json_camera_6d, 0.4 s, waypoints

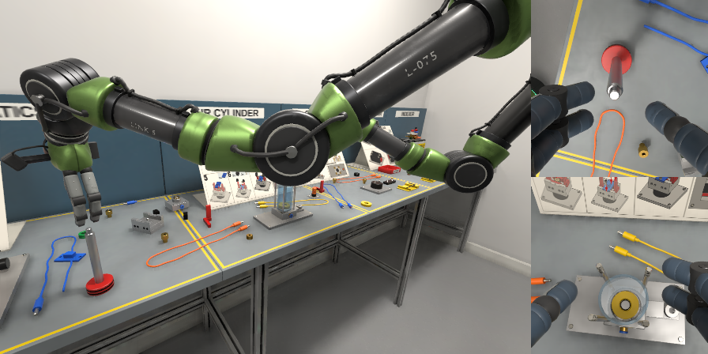R 75 -38 804, -49 56 66, 71 -18 68, 63, tips 0 -40 145, 12 39 146, -12 39 147. L -356 68 463, -3 96 29, -76 -21 62, 38, tips 0 28 145, 12 -27 147, -12 -27 147. Base. Camera 388, 3 -96 -29
{"right": {"position": [0.075, -0.038, 0.804], "rotation": [-0.498, -0.808, 0.315, 0.714, -0.176, 0.678], "gripper": 0.063, "thumb": [0.000, -0.040, 0.145], "index": [0.012, 0.039, 0.146], "middle": [-0.012, 0.039, 0.147]}, "left": {"position": [-0.356, 0.068, 0.463], "rotation": [-0.651, 0.205, -0.731, -0.759, -0.208, 0.617], "gripper": 0.038, "thumb": [0.000, 0.028, 0.145], "index": [0.012, -0.027, 0.147], "middle": [-0.012, -0.027, 0.147]}, "base": [0.000, 0.000, 0.000]}

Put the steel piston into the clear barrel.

{"right": {"position": [0.075, -0.038, 0.804], "rotation": [-0.498, -0.808, 0.315, 0.714, -0.176, 0.678], "gripper": 0.063, "thumb": [0.000, -0.041, 0.145], "index": [0.012, 0.040, 0.147], "middle": [-0.012, 0.040, 0.147]}, "left": {"position": [-0.356, 0.117, 0.477], "rotation": [-0.645, 0.207, -0.736, -0.764, -0.205, 0.612], "gripper": 0.038, "thumb": [0.000, 0.028, 0.145], "index": [0.012, -0.027, 0.147], "middle": [-0.012, -0.027, 0.147]}, "base": [0.000, 0.000, 0.000]}
